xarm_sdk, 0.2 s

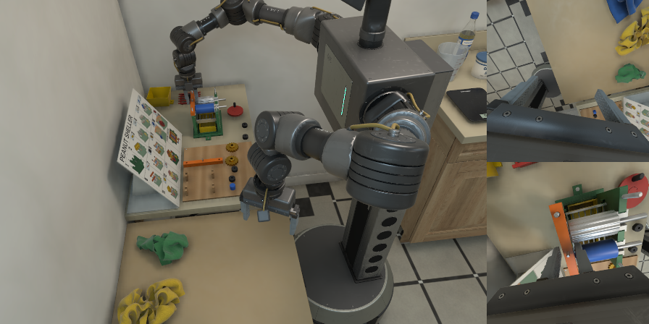R 568 -487 131, 0 3 -100, -100 6 0, 27. L 400 340 313, 1 0 -100, 84 -54 0, 110. Base. Camera 508 874 1059, -7 -71 -70, -99 16 -6
right.set_servo_cartesian([567.8, -486.6, 130.7, 179.9, 1.5, -93.6])
right.set_gripper_position(210)
left.set_servo_cartesian([400.4, 339.6, 313.4, 179.7, -0.1, 57.4])
left.set_gripper_position(850)
base.move(0.0, 0.0, 0.0)

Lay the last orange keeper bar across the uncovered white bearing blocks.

right.set_servo_cartesian([568.1, -486.5, 130.7, 179.7, 1.5, -93.6])
left.set_servo_cartesian([400.6, 339.7, 313.4, 179.7, -0.1, 57.4])
